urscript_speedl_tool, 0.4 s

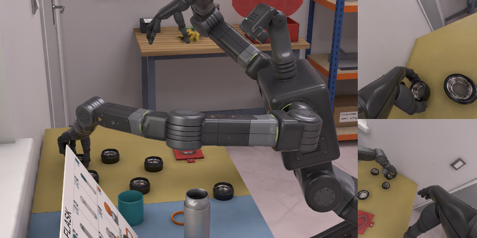R -34 448 1757, 0 100 0, -100 0 -1, 96, tips 15 -12 123, 21 106 124, 4 106 125, -13 107 122, -28 104 102. L -313 774 1554, 0 100 0, 72 0 -69, 53, tips 15 -12 125, 24 -80 126, 6 -80 125, -10 -40 66, -21 -39 59. Base. Camera 794, 0 38 93, 100 0 0

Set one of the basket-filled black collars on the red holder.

speedl(in_tool([0.000, 0.000, 0.000, 0.00, 0.00, 0.00]), a=5) # right
rq_move(0) # right
set_thumb([0.000, 0.000, 0.000]) # right
set_index([0.000, 0.000, 0.000]) # right
set_middle([0.000, 0.000, 0.000]) # right
set_ring([0.000, 0.000, 0.000]) # right
set_little([0.000, 0.000, 0.000]) # right
speedl(in_tool([0.027, 0.019, -0.045, -0.01, 0.00, 0.02]), a=5) # left
rq_move(158) # left
set_thumb([0.003, -0.041, -0.012]) # left
set_index([-0.001, 0.026, -0.006]) # left
set_middle([0.000, 0.025, -0.007]) # left
set_ring([0.000, 0.000, -0.007]) # left
set_little([0.001, -0.001, -0.007]) # left
set_base([0.000, 0.000, 0.000])
